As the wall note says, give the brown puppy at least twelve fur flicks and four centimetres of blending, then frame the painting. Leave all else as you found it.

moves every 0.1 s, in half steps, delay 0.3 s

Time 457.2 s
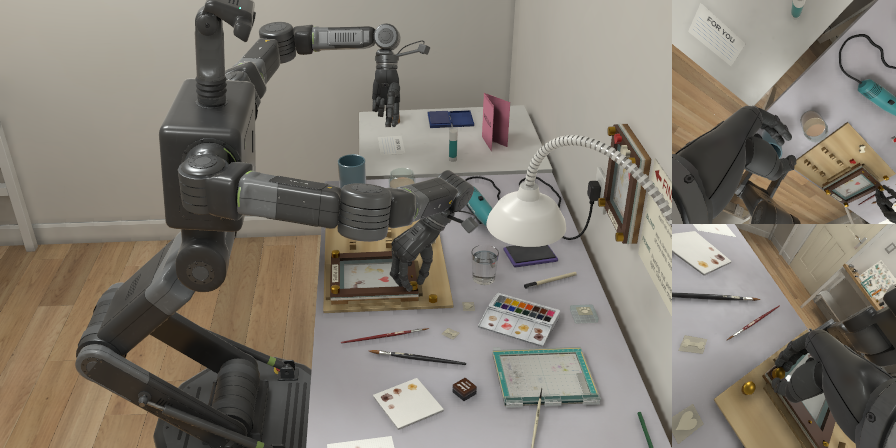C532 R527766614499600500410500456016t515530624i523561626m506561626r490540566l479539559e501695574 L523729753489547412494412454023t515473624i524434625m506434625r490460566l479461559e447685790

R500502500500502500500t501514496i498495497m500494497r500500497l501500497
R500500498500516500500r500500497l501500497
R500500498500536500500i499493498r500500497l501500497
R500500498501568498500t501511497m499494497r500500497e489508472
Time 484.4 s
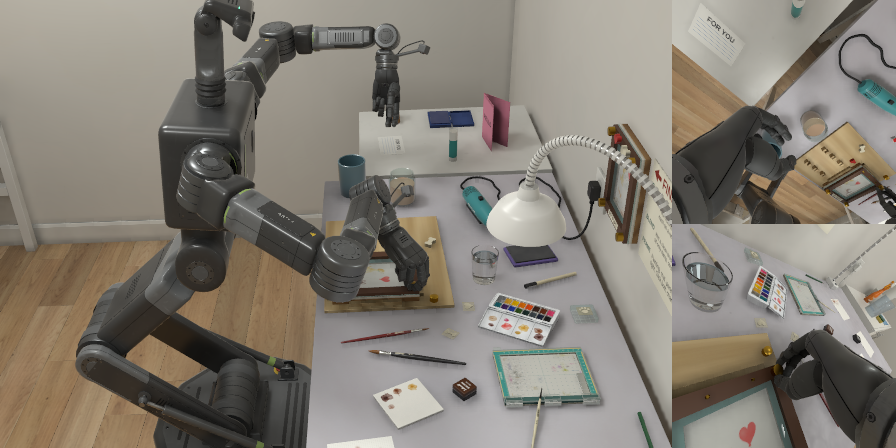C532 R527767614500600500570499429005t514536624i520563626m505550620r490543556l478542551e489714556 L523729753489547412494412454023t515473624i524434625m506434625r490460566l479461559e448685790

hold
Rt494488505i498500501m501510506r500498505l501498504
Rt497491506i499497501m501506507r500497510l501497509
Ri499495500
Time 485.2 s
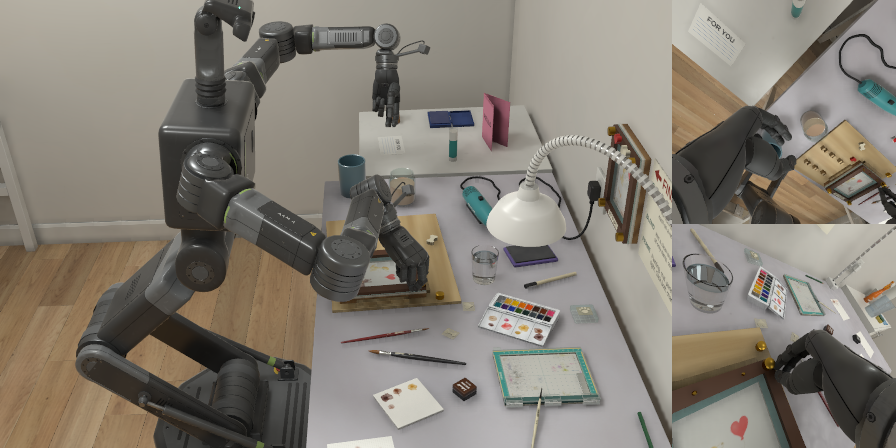C532 R527766614500600500570499429000t516542624i524554626m506553625r490540564l479539559e489714556 L523729753489547412494412454023t515473624i524434625m506434625r490460566l479461559e448685790

R504468499500474500500t501504497i499500498m500502498r500500499
R511458502502448500500t500486501i501513501m501514501r500500502l500500501
R521466501502414500500t499478501i500519501m500519501
R528480498500392502500t499480502r500500502e449454423
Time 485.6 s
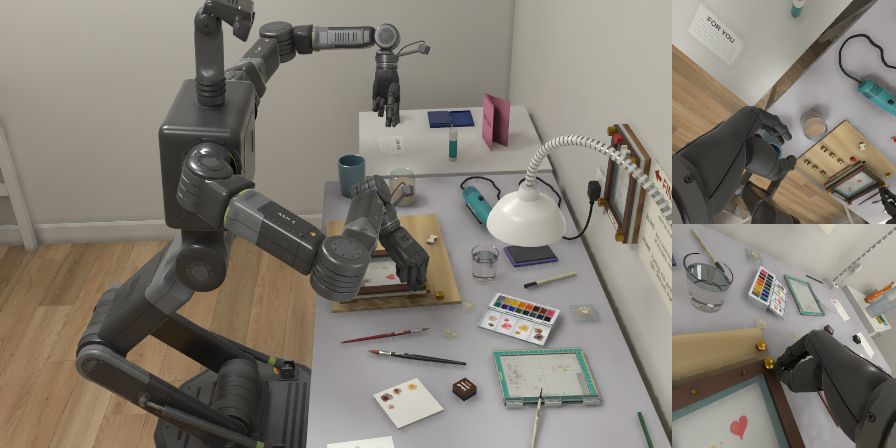C532 R527766614500600500571500430000t515546623i524550625m506550624r490540563l479539558e489713555 L523729753489547412494412454023t515473624i524434625m506434625r490460566l479461559e448685790

R533488499500384500500t500490501i499507500m500507501l500500501e444456427
R531492499502388500500m500501500e450464444
R527498500501402498500e467466463
R522502499501414498500e483470479
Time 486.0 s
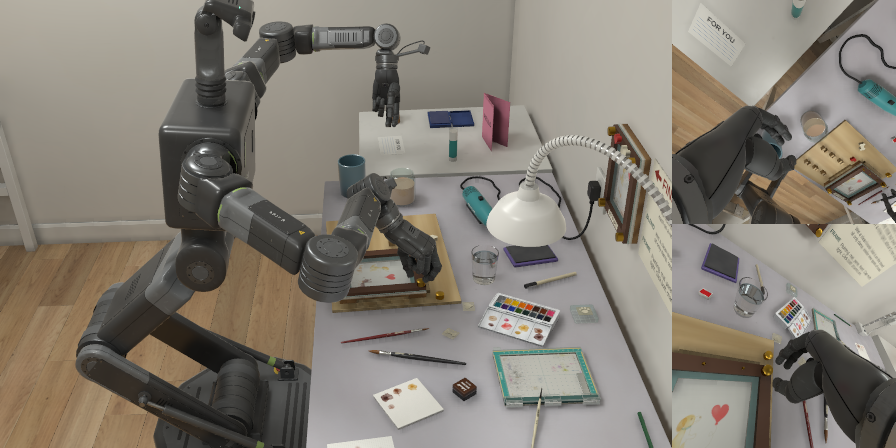C532 R531760614499600500597501477026t514527624i524568626m506568625r490540565l479539559e483706544 L523729753489547412494412454023t515473624i524434625m506434625r490460566l479461559e447685790

R520506499502422500500e494478491
R520506499502426500500
R520508499502430500500
R518510500502432500500
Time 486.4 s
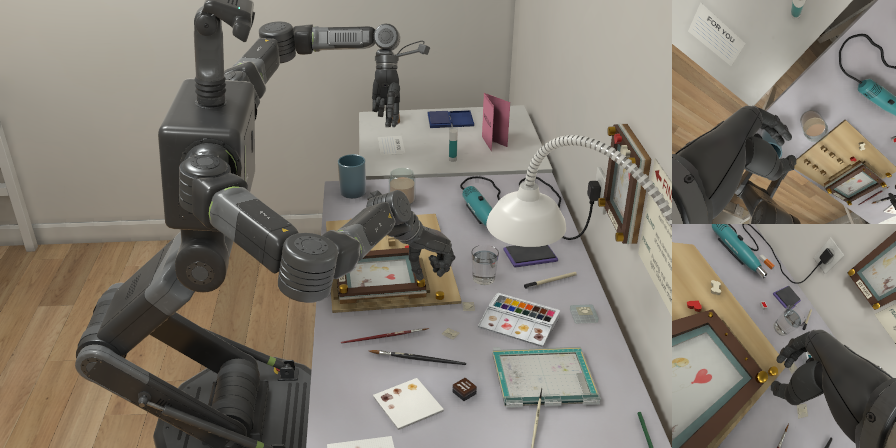C532 R537760615499600499588501547030t515524625i524569626m506569625r490540566l478539560e476698536 L523729753489547412494412454023t515473624i524434625m506434625r490460566l479461559e447685790

R518510500502432500500
R513508501502440500500
R506504501501462498500
hold
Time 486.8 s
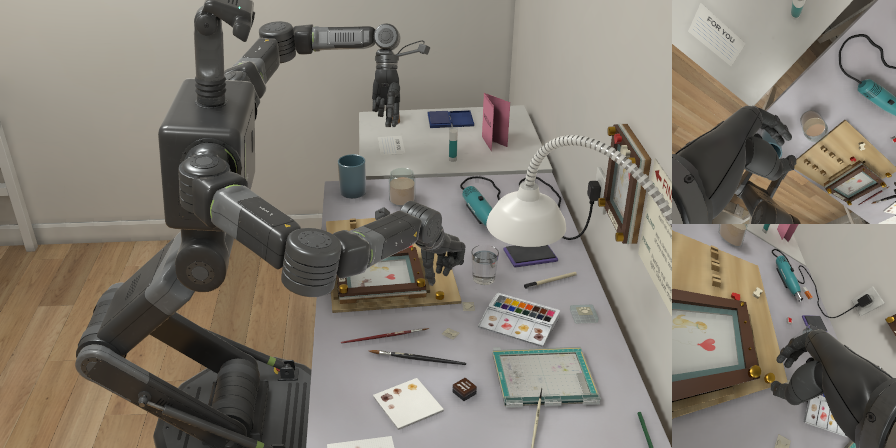C532 R541762615499600499554501584030t515524625i524569626m506569625r490540566l478539560e478698538 L523729753489547412494412454023t515473624i524434625m506434625r490460566l479461559e447685790

R497498497500498500500
R497498497
hold
hold
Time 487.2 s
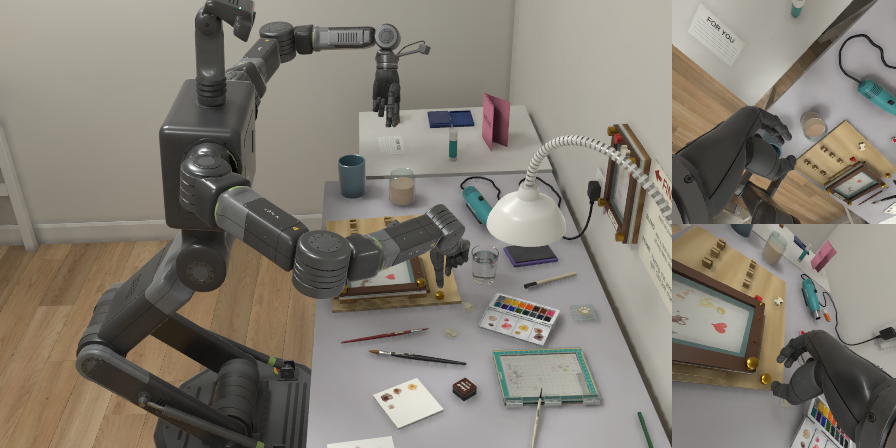C532 R544763615500600500528500596030t515524625i524569626m506569625r490540566l478539560e481701542 L523729753489547412494412454023t515473624i524434625m506434625r490460566l479461559e447685790

hold
hold
hold
R494526493
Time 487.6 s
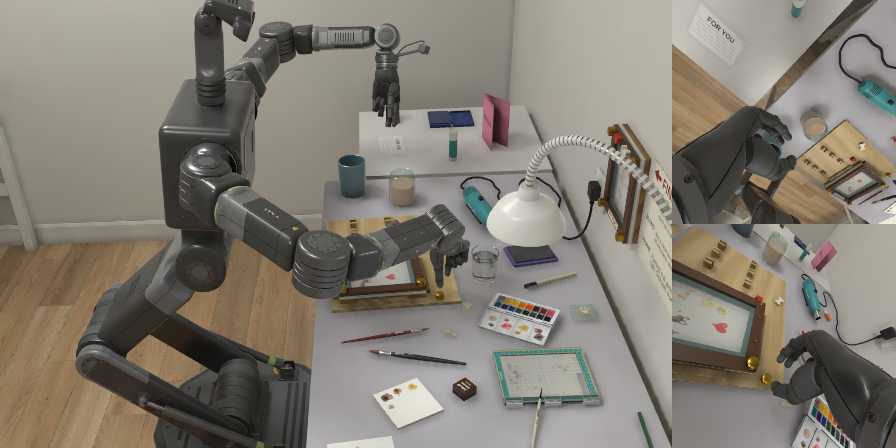C532 R543763615500600500528500596030t515524625i524569626m506569625r490540566l478539560e481701542 L523729753489547412494412454023t515473624i524434625m506434625r490460566l479461559e447685790

R490550490
R490556492
R495538497500500498500t500504499i500495499m500498500
R498520499t500507499i500493499m500495500
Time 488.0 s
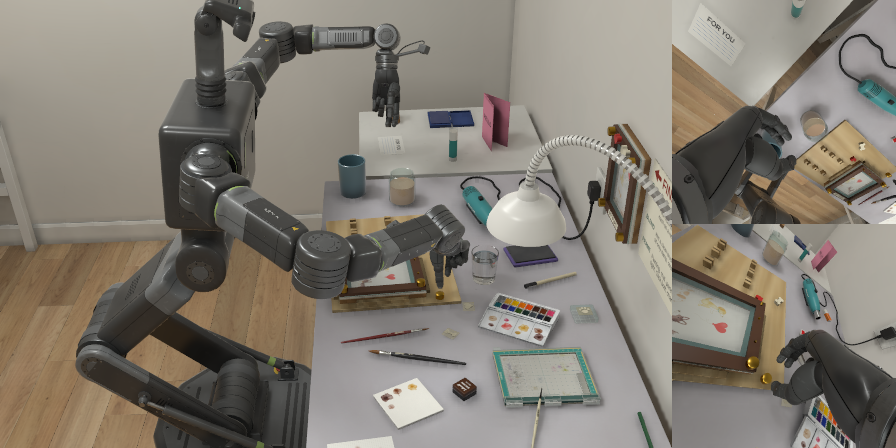C532 R543765615500600500528500596030t515524625i524569626m506569625r490540566l478539560e481702542 L523729753489547412494412454023t515473624i524434625m506434625r490460566l479461559e447685790

Rt500506500i500494500
Ri500495500m500495500
Rt500503500i500494500m500495500
Rt500504500i500493499m500495500
